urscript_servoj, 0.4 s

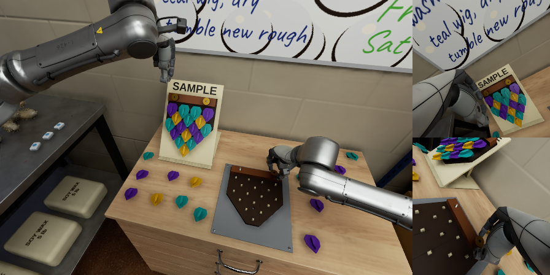R joints 37 55 -59 120 31 -63 52, 594 -194 44, -1 -2 -100, 93 38 -2, 16, tips 15 27 134, 17 71 135, 7 49 68, -11 47 60. L joints 73 55 -48 119 61 -97 71, 654 161 362, 0 0 -100, -100 0 0, 5, tips 17 -35 122, 19 -66 124, 7 -47 80, -11 -44 71. Torso joints 733. Base. Camera 137 7 636, 72 7 -69, 9 -100 0
servoj([0.6544, 0.9646, -1.0298, 2.0868, 0.5454, -1.0944, 0.9035]) # right
rq_move(215) # right
set_thumb([0.015, 0.027, 0.134]) # right
set_index([0.017, 0.071, 0.135]) # right
set_middle([0.007, 0.049, 0.068]) # right
set_ring([-0.011, 0.047, 0.060]) # right
servoj([1.2826, 0.9561, -0.8433, 2.0754, 1.0564, -1.6923, 1.2447]) # left
rq_move(243) # left
set_thumb([0.017, -0.035, 0.122]) # left
set_index([0.019, -0.066, 0.124]) # left
set_middle([0.007, -0.047, 0.080]) # left
set_ring([-0.011, -0.044, 0.071]) # left
set_torso([0.733])
set_base([0.000, 0.000, 0.0000])

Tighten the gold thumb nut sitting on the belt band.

servoj([0.9451, 1.1035, -1.2515, 1.9440, 1.3906, -0.6910, -0.1939]) # right
set_index([0.017, 0.073, 0.135]) # right
set_middle([0.007, 0.047, 0.077]) # right
set_ring([-0.011, 0.046, 0.066]) # right
servoj([1.2842, 0.9558, -0.8431, 2.0745, 1.0578, -1.6936, 1.2443]) # left
rq_move(244) # left
set_middle([0.007, -0.047, 0.081]) # left
set_base([0.000, 0.000, 0.0001])
